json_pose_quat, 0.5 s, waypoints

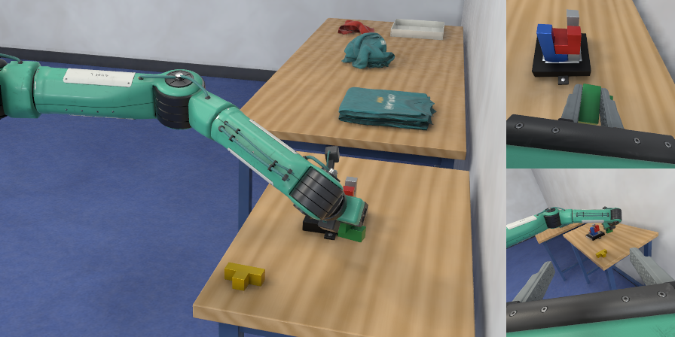R 446 -214 1186, 38 92 -13, 92 -39 -8, 110. L 804 415 939, 9 80 -59, 99 -11 0, 25. Base. Camera 1067 -767 1560, -34 85 -40, 93 37 1
{"right": {"position": [0.446, -0.214, 1.186], "rotation": [0.390, -0.642, -0.393, -0.531], "gripper": 0.110}, "left": {"position": [0.804, 0.415, 0.939], "rotation": [0.304, -0.665, -0.593, -0.338], "gripper": 0.025}, "base": [0.000, 0.000, 0.000]}

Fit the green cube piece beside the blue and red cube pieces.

{"right": {"position": [0.445, -0.214, 1.186]}, "left": {"position": [0.745, 0.521, 1.012], "rotation": [0.324, -0.625, -0.635, -0.317], "gripper": 0.000}}
